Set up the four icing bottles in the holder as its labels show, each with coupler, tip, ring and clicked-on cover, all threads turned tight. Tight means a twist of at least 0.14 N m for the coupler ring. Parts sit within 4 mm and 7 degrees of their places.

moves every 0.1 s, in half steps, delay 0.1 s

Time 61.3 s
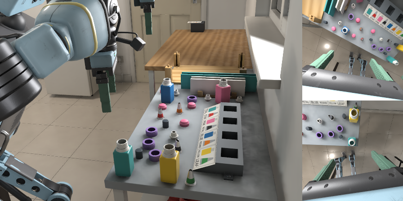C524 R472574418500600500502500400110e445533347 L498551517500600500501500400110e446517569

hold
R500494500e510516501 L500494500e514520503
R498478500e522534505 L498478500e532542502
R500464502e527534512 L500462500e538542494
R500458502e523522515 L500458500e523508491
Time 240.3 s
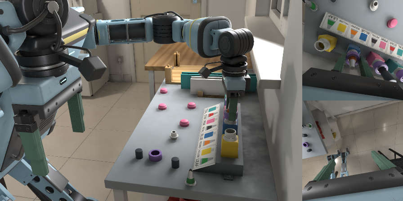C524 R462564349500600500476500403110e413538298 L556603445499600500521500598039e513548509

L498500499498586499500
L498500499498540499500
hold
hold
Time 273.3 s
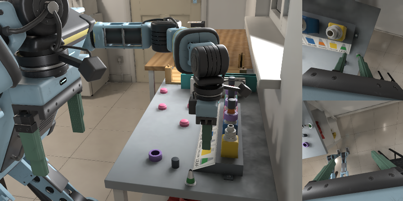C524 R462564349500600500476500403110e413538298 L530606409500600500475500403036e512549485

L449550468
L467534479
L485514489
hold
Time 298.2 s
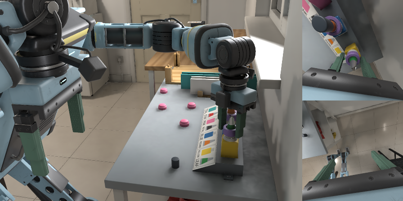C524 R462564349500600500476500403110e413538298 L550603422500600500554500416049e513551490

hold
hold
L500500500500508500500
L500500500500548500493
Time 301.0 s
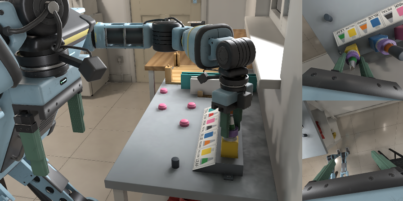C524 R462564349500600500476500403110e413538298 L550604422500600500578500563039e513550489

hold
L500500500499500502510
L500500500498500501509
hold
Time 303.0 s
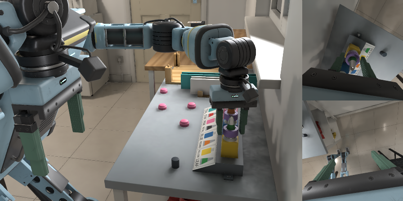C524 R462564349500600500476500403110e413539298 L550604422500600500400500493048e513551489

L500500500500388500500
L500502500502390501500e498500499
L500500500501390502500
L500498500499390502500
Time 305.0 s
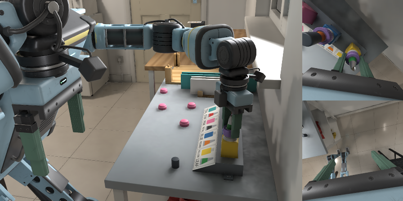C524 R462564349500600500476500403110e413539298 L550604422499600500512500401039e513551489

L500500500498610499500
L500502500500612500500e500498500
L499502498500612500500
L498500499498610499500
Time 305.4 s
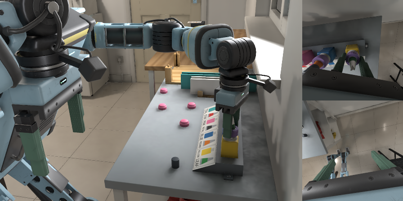C524 R462564349500600500476500403110e413538298 L550604422500600500434500425039e513550489

L498500499498610499500e501498502
L498500499498610499500
L499502498500612500500
L499502498500612500500e501498498
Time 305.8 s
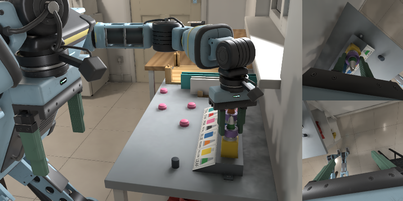C524 R462564349500600500476500403110e413538298 L550604422500600500400500498039e513550490

L498500499498610499500
L500500500498610501500
L500500500500612500500
L498500499500610500500e498496499
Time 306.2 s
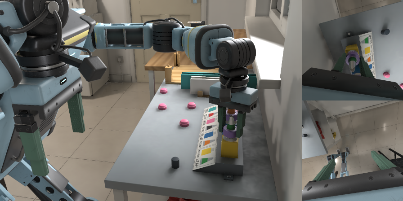C524 R462564349500600500476500403110e413539298 L550604422500600500432500573039e513551490

L498500499498610499500
L500500500498610499500
L500500500500610500500e500498500
L500500500500608500500
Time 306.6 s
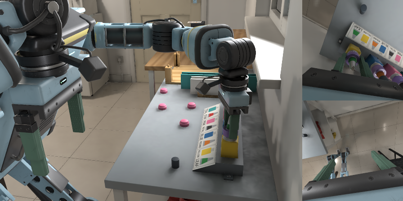C524 R462564349500600500476500403110e413538298 L550604422500600500508500600039e513550490

L500500500498598499500
L500500500498582499500
L500500500498550499500
L501500498498520499500
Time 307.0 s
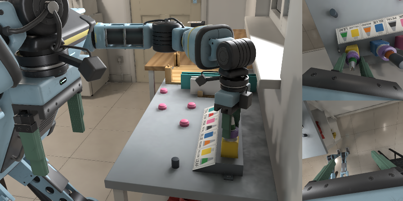C524 R462564349500600500476500403110e413539298 L550604422500600500567500574039e513551489

hold
hold
L498500499500502500510
L498500499500502500509e500492500
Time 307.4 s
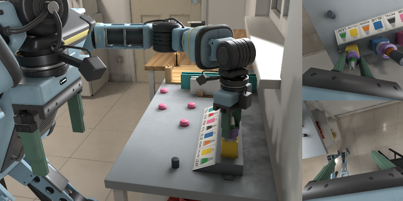C524 R462564349500600500476500403110e413539298 L550604422500600500569500572039e513551490

L500500500
hold
L500500500500498500500
L500486500500480500500
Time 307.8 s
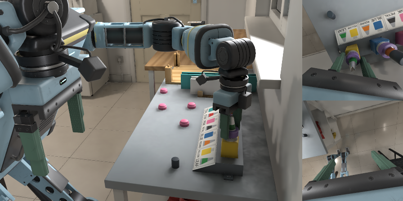C524 R462564349500600500476500403110e413538298 L550604422500600500570500572048e513550489

L500472500500460500500
L494458500499438502500
L485452502499422502500
L470466501502418501500e502480515
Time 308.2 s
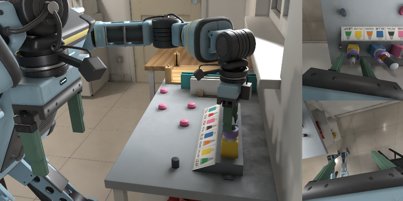C524 R462564349500600500476500403110e413538298 L549597422499600499540501592048e513548490

L456488499502416501500e503490518
L450510499500416500500e502502520
L450522499499414502500e502508521
L452534500499416502500
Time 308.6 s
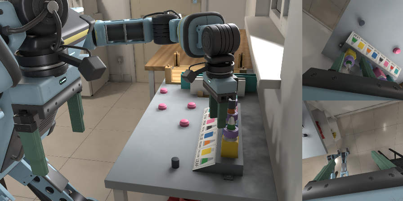C524 R462563349501600500476500403110e413538298 L540596422501600499478501598048e513545494

L456542501501416502500
L459536498501416502500
L456540499501416502500e500518506
L458540500500414500500
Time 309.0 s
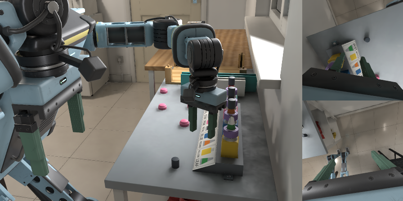C524 R462564349500600500476500403110e413539298 L530604422499600500424500565048e514550497

L458540500500414500488
L458540500501416502500
L458540500501416502500e498524499
L459538498500418500500e498520501
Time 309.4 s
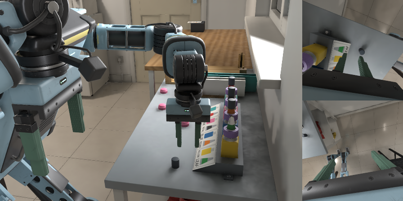C524 R462564349500600500476500403110e413539298 L520613422500600500400500507036e514555498

L463536499500424500500e498522501
L471528499499442502500e498520499
L483518501499462502500
L492506500500482500500
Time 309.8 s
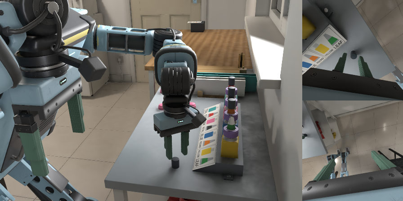C524 R462564349500600500476500403110e413538298 L513620422500600499409499459036e513559498

hold
hold
hold
L500512500
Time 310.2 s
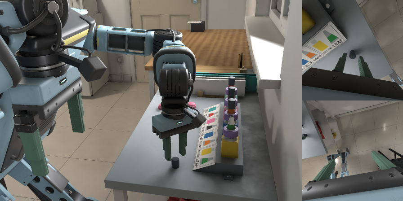C524 R462564349500600500476500403110e413538298 L513620422500600500411500455036e513560498

L498524499
L498528499
L500524500
L500518500
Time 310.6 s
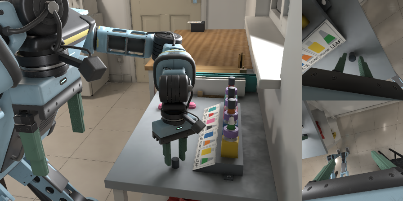C524 R462564349500600500476500403110e413538298 L512625422500600500411500455036e513562498

L500512500
hold
hold
L500500500500500500477
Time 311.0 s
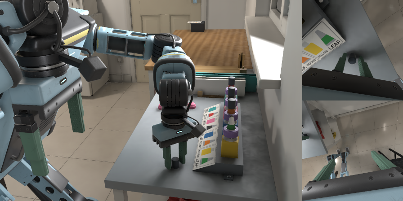C524 R462564349500600500476500403110e413538298 L512627422500600500411500455036e512564498

hold
hold
hold
L501496498500498500500
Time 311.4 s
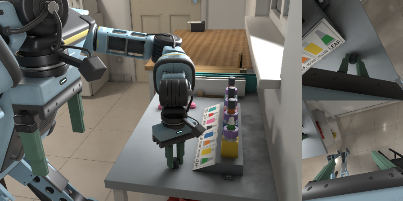C524 R462564349500600500476500403110e413538298 L512627422500600500411500455021e512564498

L502476499500490500500
L508454500500480500500
L525434501500472500500
L539424502500466500500e506456502
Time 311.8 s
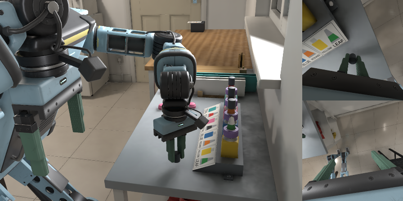C524 R462564349500600500476500403110e413538298 L514620421500600499416500446021e513562498

L554424502500464500500e505452497
L558428501500462500500
L563430500500462500500
L566432502500462500500
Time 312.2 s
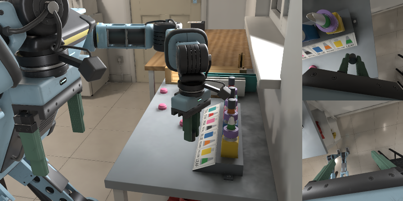C524 R462564349500600500476500403110e413538298 L525604422500600499435499424021e514553498

L566436502502464501500
L569438500500464500500
L571446501500464500500
L568458502500466500500
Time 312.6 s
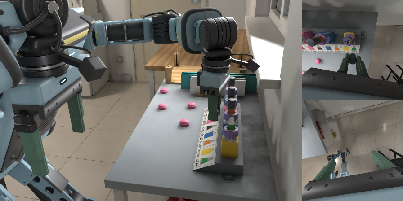C524 R462564349500600500476500403110e413538298 L541590422499600499458499409021e513545494

L550486501501474498500
L527512500501484498500
L511514499
L502506501500498500500
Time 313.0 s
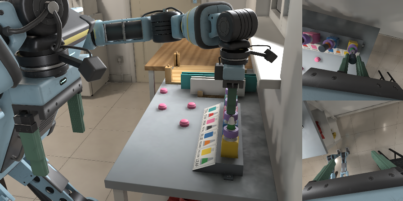C524 R462564349500600500476500403110e413538298 L550588422500600500474500403021e513543489

L500502500
hold
hold
L500508500e499496504
L502518501
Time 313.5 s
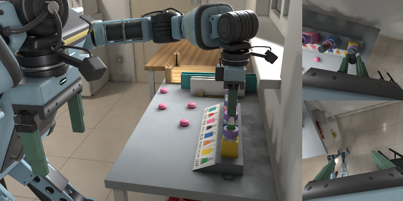C524 R462564349500600500476500403110e413538298 L550588422500600500474500403021e513543489

L502524499
L500528500
L500520500
L500512500500500500511
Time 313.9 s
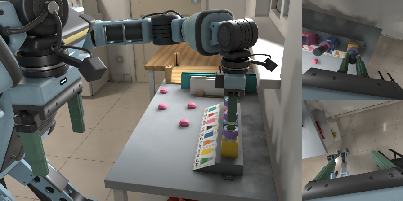C524 R462564349500600500476500403110e413538298 L550593422499600500474500403021e513545489

hold
L500498500
L500488500
L500476500
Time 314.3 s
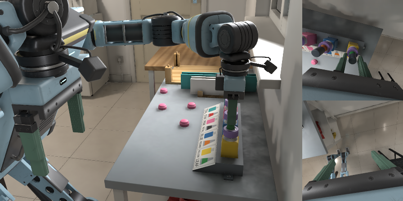C524 R462564349500600500476500403110e413538298 L550594422499600500474500403032e513546489

L500470500
L500472500
L498482499
hold
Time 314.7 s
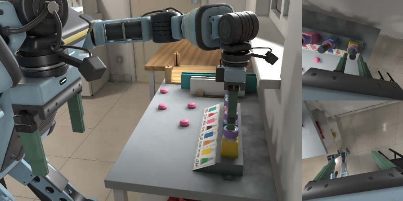C524 R462564349500600500476500403110e413538298 L550588422499600500474500403032e512543488

hold
L500500500500500500475
hold
hold
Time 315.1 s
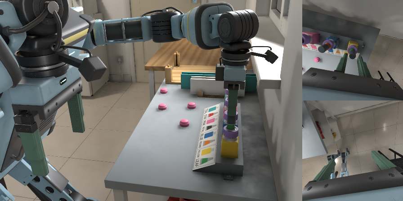C524 R462564349500600500476500403110e413538298 L550588422499600500474500403023e512543488

hold
L500502500
L500506500
L500512500
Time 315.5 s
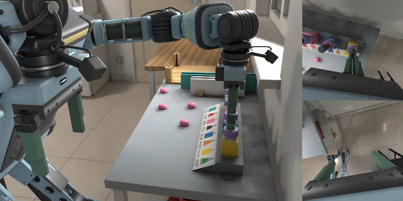C524 R462564349500600500476500403110e413538298 L550588422499600500474500403004e512543488

L500518500
L500520500
L500526500
L502534501
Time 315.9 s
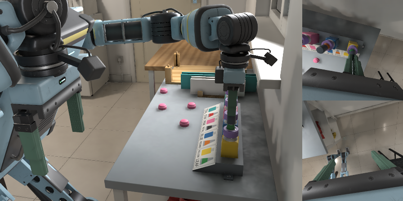C524 R462563349501600500476500403110e413538298 L550590422500600499474499403004e513544489

L502538501
L502542501
L502544501
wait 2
L502520501
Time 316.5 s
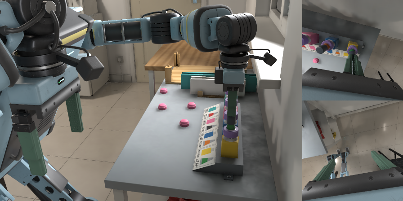C524 R462564349501600500476500403110e413538298 L550590422501600499474499403004e513544489

L499498502e498490506
L486476504
L465458510500500500540
L433460519498500499540
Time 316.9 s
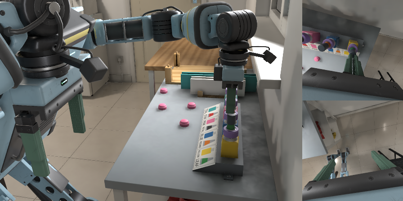C524 R463564348500600500476500403110e413538297 L548587423499600500474500403004e513542489

L406472526500500500540
L395484529500500500540e503496559
L400488526499500502533e500490548
L423492520501500502500e499494531
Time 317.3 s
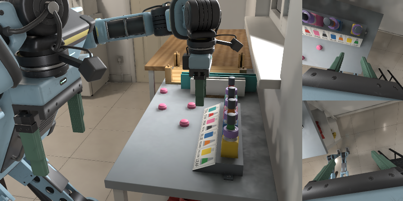C524 R462564349500600500476500403110e413538298 L528581428501600499474499403058e513540501

L450492514
L475500507
hold
hold
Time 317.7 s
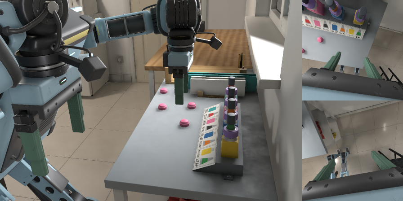C524 R462564349500600500476500403110e413538298 L519580431500600500474500403070e513539506

hold
hold
hold
hold
